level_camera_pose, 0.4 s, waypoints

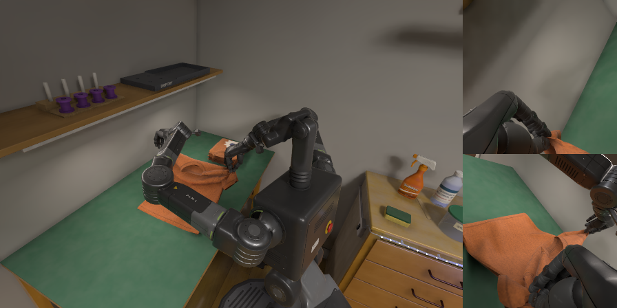R 50 595 841, -5 100 2, -100 -5 1, 0, tips 15 36 123, 21 48 125, 3 46 125, -12 47 122, -28 49 110. L -280 593 991, -34 93 16, 51 32 -80, 0, tips 14 -40 125, 22 -49 125, 7 -51 126, -13 -47 122, -28 -49 110. Base. Camera 776, 4 52 85, 100 -8 0
R512649460495600502400495501000t500500500i500500500m500500500r500500500l500500500 L430648498466593516551532420000t500500500i500500500m500500500r500500500l500500500 B500500500

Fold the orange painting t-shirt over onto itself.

R517661469498600501400498502000t505535481i497477488m502490494r500501500 L435660507469594515552530420000t506459477i496523488m498511494
